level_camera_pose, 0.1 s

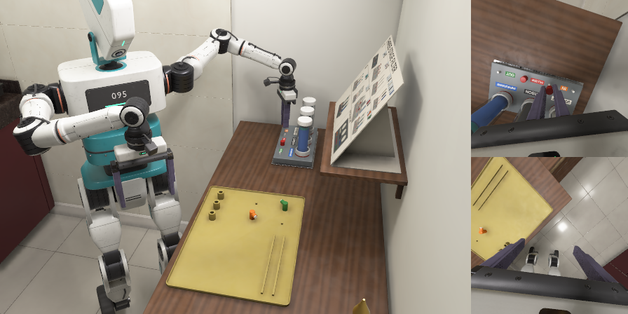R -256 733 980, 0 100 0, -92 0 -40, 128. L 205 891 1706, 0 100 -1, -18 1 98, 18. Base. Camera 985, -1 53 85, 100 1 0
R436683495500600500408500460128 L551723676500600499482501598018 B500500500

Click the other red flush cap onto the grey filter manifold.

L551728677500600500481500598000
